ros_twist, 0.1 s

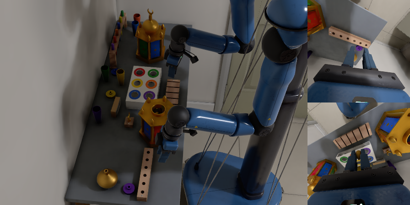R 310 -204 212, 9 -5 -99, 49 87 0, 15. L 430 213 187, 24 0 -97, 5 100 2, 27. Base. Camera 592 1054 1404, -11 -67 -73, -99 16 0

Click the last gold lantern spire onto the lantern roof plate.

right_twist: {linear: {x: 0.017, y: 0.239, z: 0.001}, angular: {x: -0.02, y: -0.15, z: 0.39}}
right_gripper: {position: 0.000}
left_twist: {linear: {x: 0.000, y: 0.000, z: 0.000}, angular: {x: 0.00, y: 0.00, z: 0.00}}
left_gripper: {position: 0.027}
cmd_vel: {linear: {x: 0.000, y: 0.000}, angular: {z: 0.00}}
